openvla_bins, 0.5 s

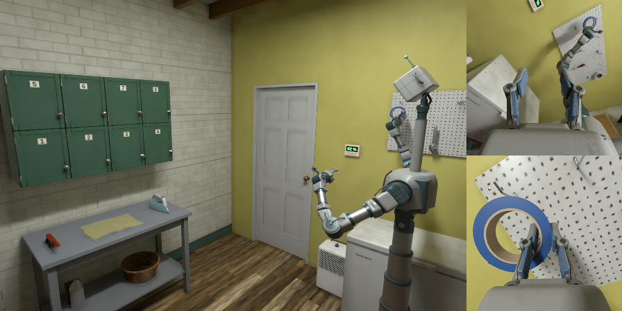R 1379 -323 2188, 74 -43 52, 67 52 -52, 19. L 668 121 1802, 68 -14 72, 36 -80 -49, 56. Base. Camera 1000, 0 -98 -19

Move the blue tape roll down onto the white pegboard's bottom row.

145 197 158 130 128 128 0 129 128 128 128 128 128 148 128 128 128
